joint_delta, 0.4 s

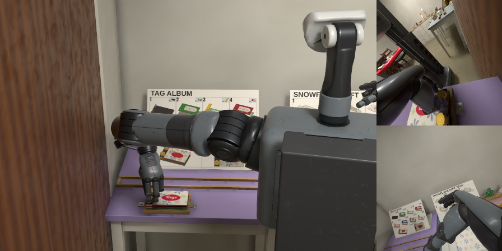R joints 17 45 8 127 -111 69 -113, 489 -92 1213, 12 86 -50, 99 -15 -1, 96, tips 17 -13 122, 29 106 123, 6 107 125, -18 107 121. L joints 33 78 -61 52 -71 98 12, 388 536 854, 1 2 -100, 82 58 2, 25, tips 17 -26 123, 25 -68 125, 6 -67 125, -13 -40 66. Torso joints 702. Base. Camera -1015 39 1787, 88 23 -42, 25 -97 -1

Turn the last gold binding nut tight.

R500500500500500500500500 L528503476537423507399478t501488498i500505499m500506498r500500497 B500500500
